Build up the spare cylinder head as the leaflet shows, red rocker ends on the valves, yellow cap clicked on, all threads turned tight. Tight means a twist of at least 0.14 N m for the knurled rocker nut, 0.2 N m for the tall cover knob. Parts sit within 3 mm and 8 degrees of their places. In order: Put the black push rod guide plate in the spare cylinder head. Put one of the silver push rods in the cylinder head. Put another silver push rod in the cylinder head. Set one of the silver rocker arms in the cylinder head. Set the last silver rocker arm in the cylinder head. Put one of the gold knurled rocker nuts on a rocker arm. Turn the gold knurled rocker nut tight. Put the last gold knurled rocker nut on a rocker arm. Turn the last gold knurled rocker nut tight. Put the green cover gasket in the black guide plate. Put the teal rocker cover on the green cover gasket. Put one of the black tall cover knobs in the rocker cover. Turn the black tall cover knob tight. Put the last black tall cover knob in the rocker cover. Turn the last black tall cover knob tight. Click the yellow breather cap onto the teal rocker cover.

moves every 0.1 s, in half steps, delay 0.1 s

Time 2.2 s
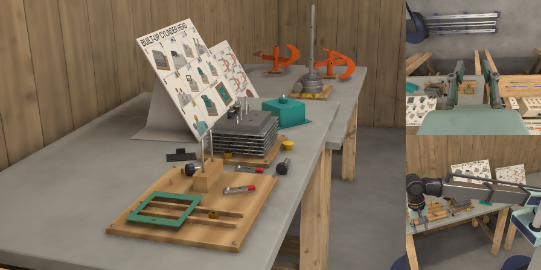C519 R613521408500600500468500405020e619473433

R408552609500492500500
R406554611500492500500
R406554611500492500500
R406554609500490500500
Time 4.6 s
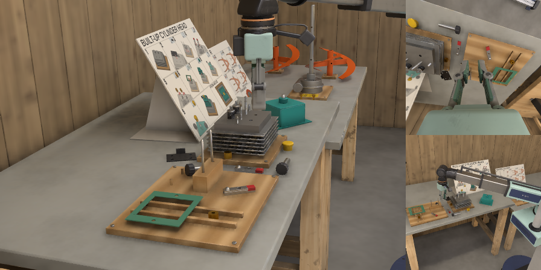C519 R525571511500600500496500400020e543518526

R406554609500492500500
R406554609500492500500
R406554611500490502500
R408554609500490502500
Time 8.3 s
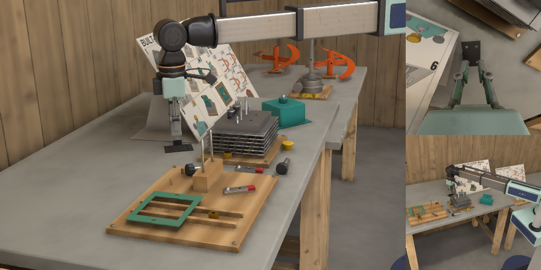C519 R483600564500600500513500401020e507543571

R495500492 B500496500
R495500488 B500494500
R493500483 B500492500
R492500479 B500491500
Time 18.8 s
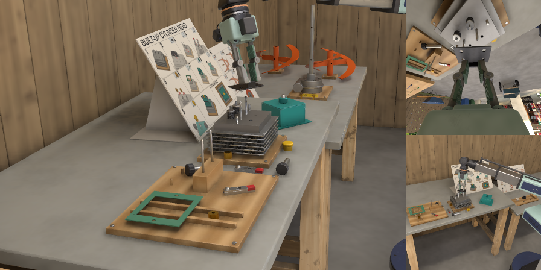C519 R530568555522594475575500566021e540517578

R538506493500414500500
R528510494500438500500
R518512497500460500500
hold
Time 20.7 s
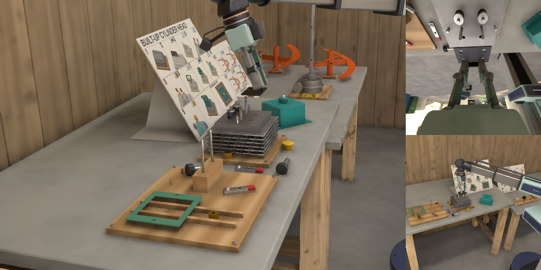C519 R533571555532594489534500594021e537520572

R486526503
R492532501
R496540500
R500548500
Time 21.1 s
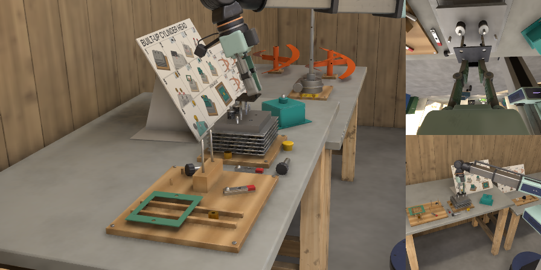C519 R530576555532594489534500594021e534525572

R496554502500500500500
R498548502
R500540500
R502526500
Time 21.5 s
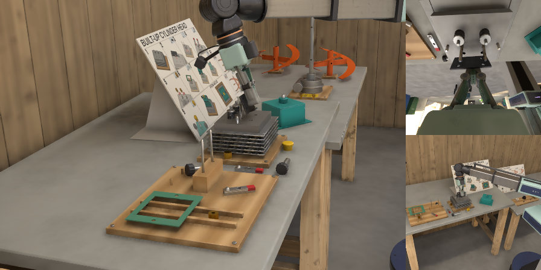C519 R530582555532594489534500594000e534530572

R500516500
hold
R500504500
hold
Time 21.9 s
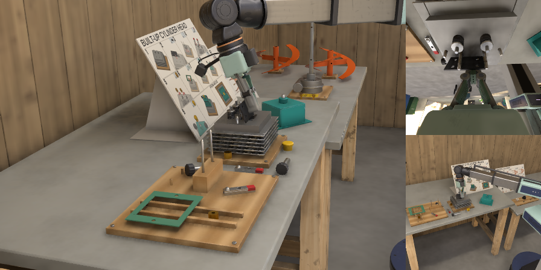C519 R530586555532594489534500594000e534533573

R500500500
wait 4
R500492500
R500484500
R500468500502500506500
R500454498505500512500
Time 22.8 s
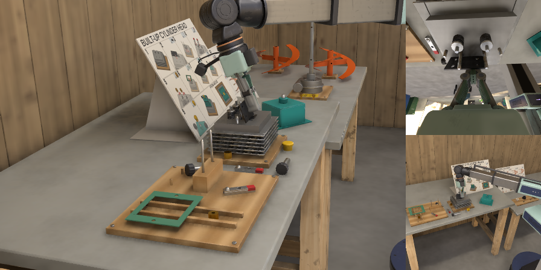C519 R530585556532594489534500594000e534532572

R502448498510500525500
R502450496515500537540
R504464494520498553540
R504478494523498562540
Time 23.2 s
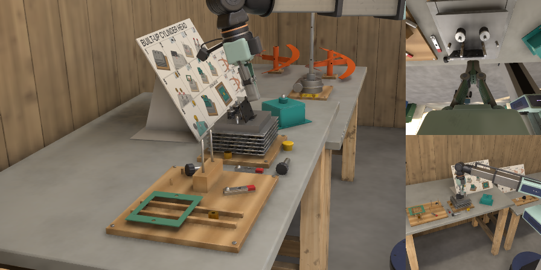C519 R530577555519598494534499594000e543523569

R504494494525498568540
R504502494525498570540
R503508492526498572535
R503512492526498572500
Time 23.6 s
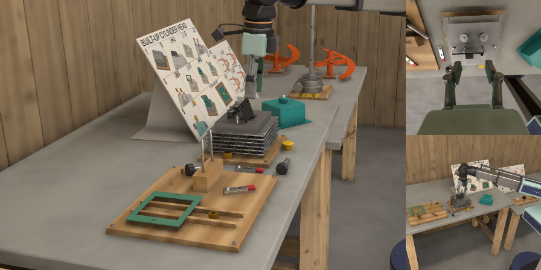C519 R530576554488599505533499594059e558522564

R505512492526498574500
R505514492526498574500
R505516492526498574500
R505518492526498574500
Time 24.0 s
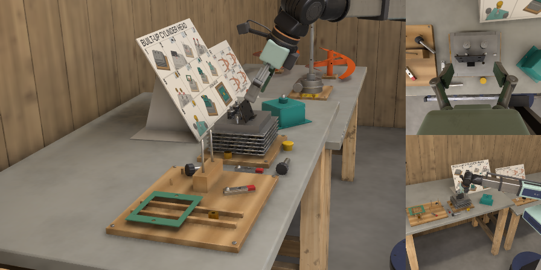C519 R531578553452586518533499594082e578531558

R505522490526498572500
R507526489525498570500
R507528489521498563500
R507530491518498553500
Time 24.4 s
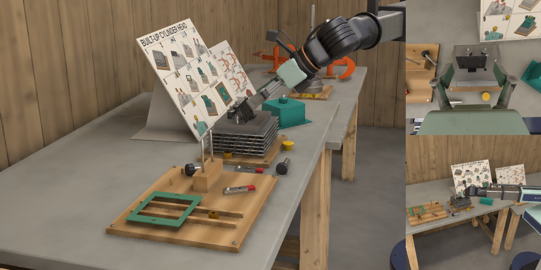C519 R532582552421554529533499594082e596552552

R506526494513498537500
R504522496508498523500
R502514498
hold
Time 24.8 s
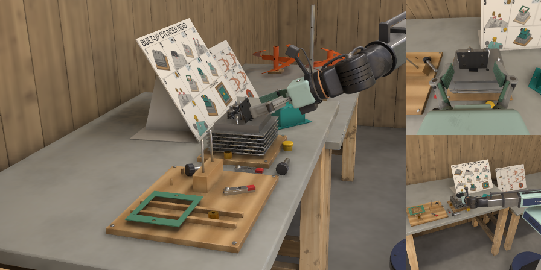C519 R533586551411534531532499595082e600562551

hold
hold
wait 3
R496502500500502500500
R492504503
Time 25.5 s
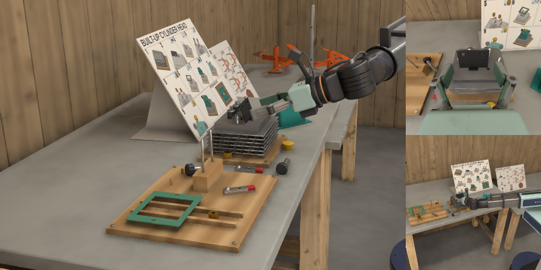C519 R533586551411533531532499595082e601563551

R484506505500502498500
R481508507
R477508508498502498500
R477510508
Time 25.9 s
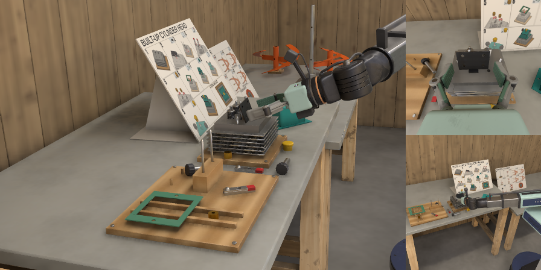C519 R530587552411534532533499594082e598564551

R480508505
R486506505
hold
hold
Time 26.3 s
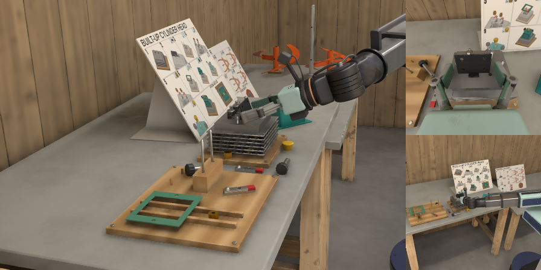C519 R527588553412534532534500594082e596564551

hold
R500500500500500498460
R500500500500500498460
R500500500500500500460
R500500500500500500460
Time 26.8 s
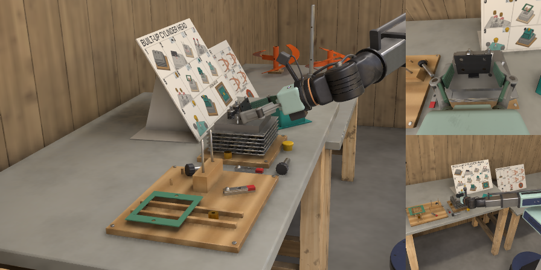C519 R527588553412535532534500594070e595564552

R498500500500500500490
R500500500500500500490
R500500500500500500490
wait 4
R500494500
R502488500500500498500
R502474500497500492500
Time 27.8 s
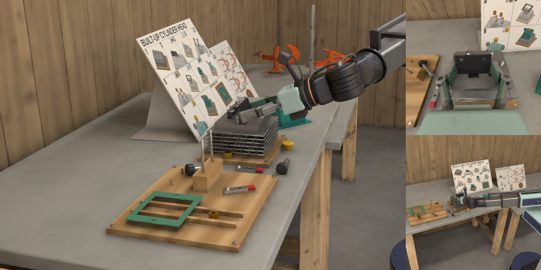C519 R527588553412535532534500594069e595564552

R504462500495500482500
R502452502490500469500
R502448506485500457500
R500454506480500443500
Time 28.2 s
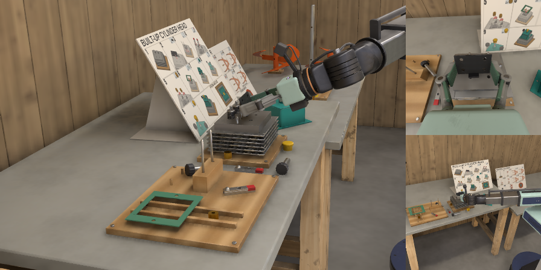C519 R528582553416545531534499594069e593552553

R500462506475500436500
R500472504475500430500
R502478506472500428500
R502482506472500428500
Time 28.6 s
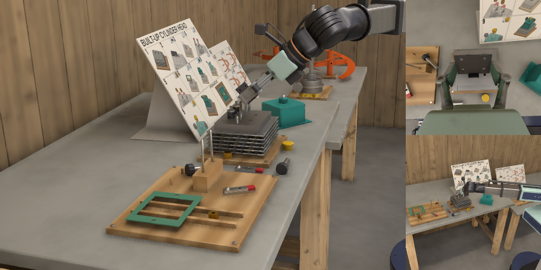C519 R528577554437574524534499594069e581534557

R502484504472500428500
R502488504472500428500
R502494506473500430500
R502500506475500438500
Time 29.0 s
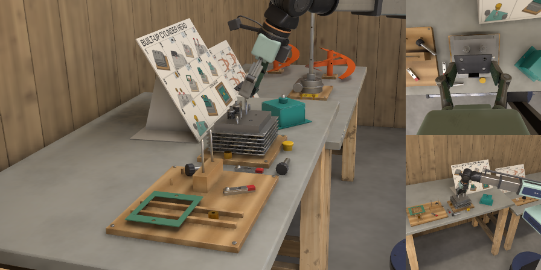C519 R528575555470595512534499594069e564523563

R502506506480500447500
R502512504485500463500
R500514502492500477500
R500510500495500488500
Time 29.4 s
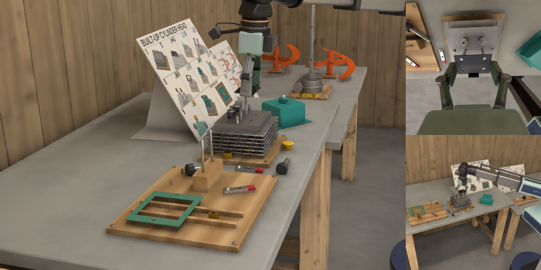C519 R528576556497600501534500594069e551522567

R500506500
hold
hold
hold
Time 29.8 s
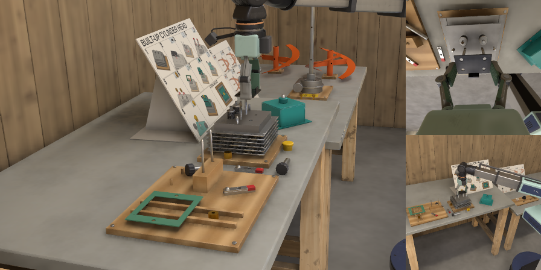C519 R529577556500600500534500594069e550523568

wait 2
R500500500
R500502502
R500506502
R502510502
R502512502
R502512500
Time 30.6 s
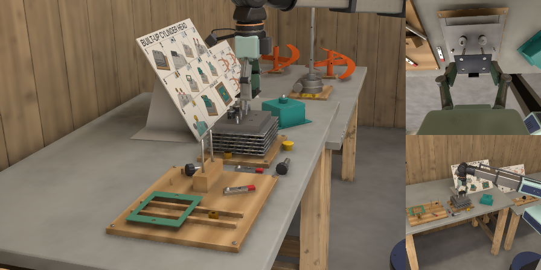C519 R529578556500600500534500594069e550523568

R500510500
R500508500
hold
hold
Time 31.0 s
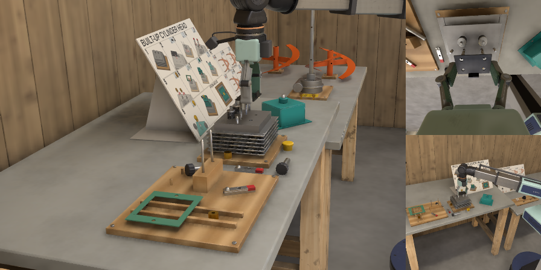C519 R529579556500600500534500594069e551525568

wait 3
R500502500
R500504500
R500508500
R500514500
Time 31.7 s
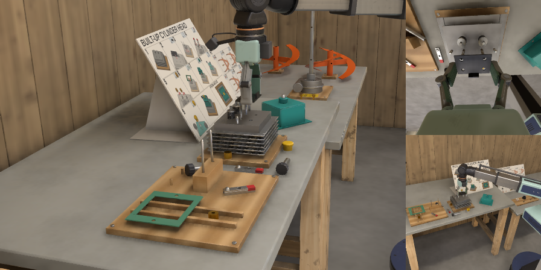C519 R529580556500600500534500594069e551526568

R500522500
R500532500
R500536500
R500538500
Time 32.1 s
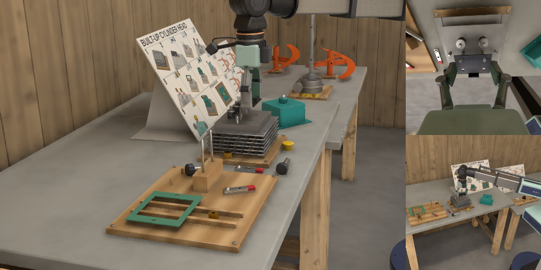C519 R529583556500600500534500594069e551528568

R500534500
R500530500
R500520500
R500512500
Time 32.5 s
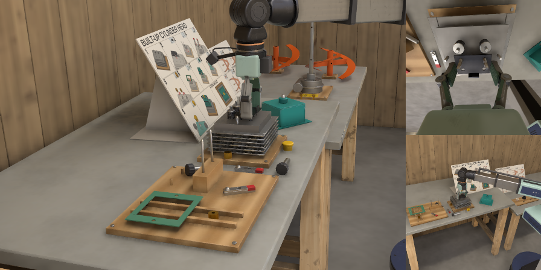C519 R529589556500600500534500594069e551534568

R500506500
hold
hold
hold
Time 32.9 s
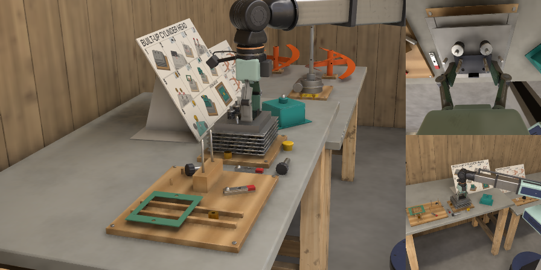C519 R529590556500600500534500594069e551534568

R500500500500500500510
R500500500500500500509
hold
hold
hold
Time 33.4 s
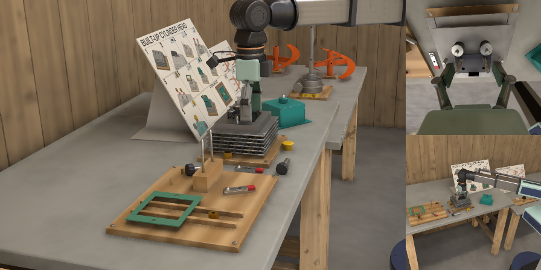C519 R529590556500600500534500594078e551534568

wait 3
R500494500
R500486500
R500470500
R498454498500502500500
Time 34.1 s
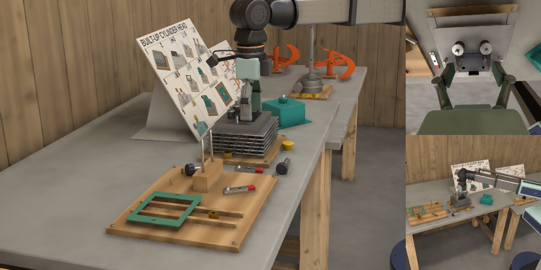C519 R529589556500600500534500594078e551533568

R495436490500508500500
R491426481500518500500
R481426463500538500500
R472432446502556500460
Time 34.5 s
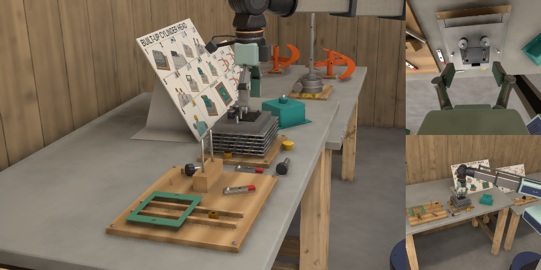C519 R528578553500600500542500591078e549524566

R460448427502576500460
R453462411500590500460
R450478401500598500460
R448490400500602500470
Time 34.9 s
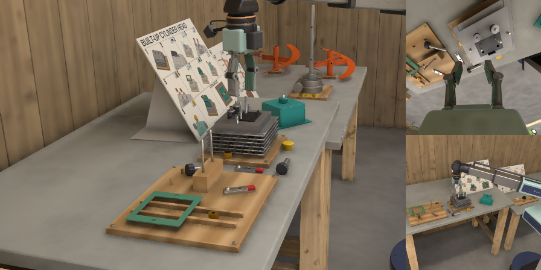C519 R521571541500600500577500564038e542517554

R446496398500604500500
R446502398500604500500
R446506400498604500500
R451512403498598500500
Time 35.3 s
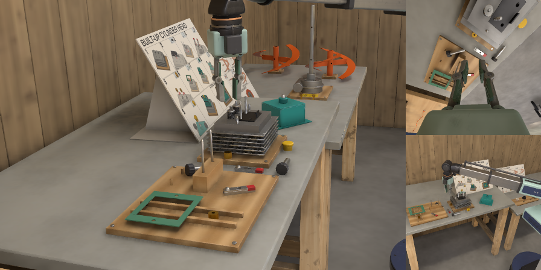C519 R513571525500600501599500514019e533517539

R458518417500586500500
R465524432500570500500
R476522454500550500500
R486518471500530500500
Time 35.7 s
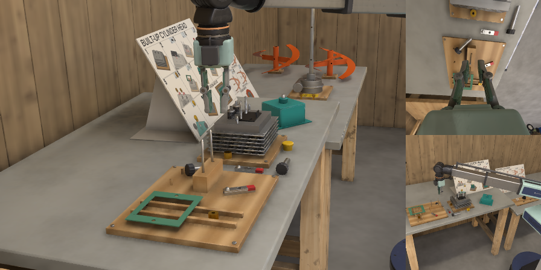C519 R507574514500600501596500473019e527520528

R493512486500516500500
hold
hold
hold
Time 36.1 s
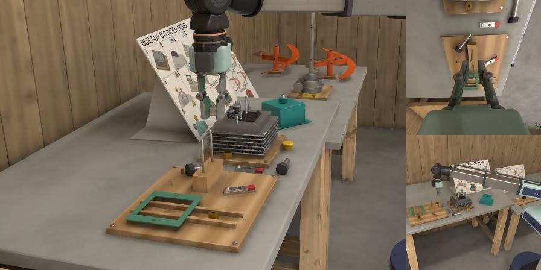C519 R506576512501600501594500466019e526521526

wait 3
R498506498
R498512498
R496522498
R496532498
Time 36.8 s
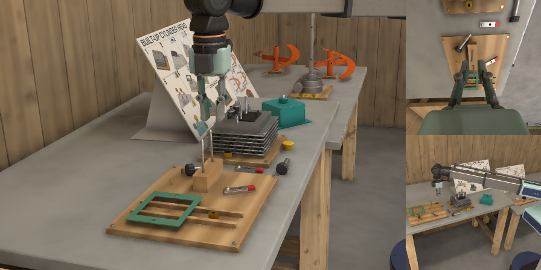C519 R506577512501600501594500466019e526522526

R496536498
R496538498
R498530500
R498522500
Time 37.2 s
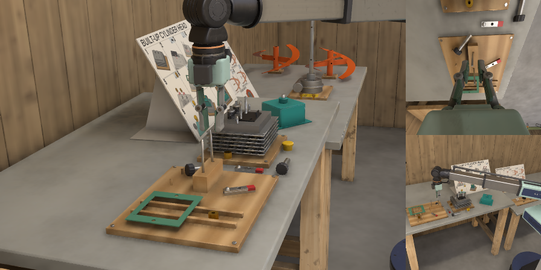C519 R505583511501600501594500466019e525527526

R500514500
hold
hold
R500500500500500500481
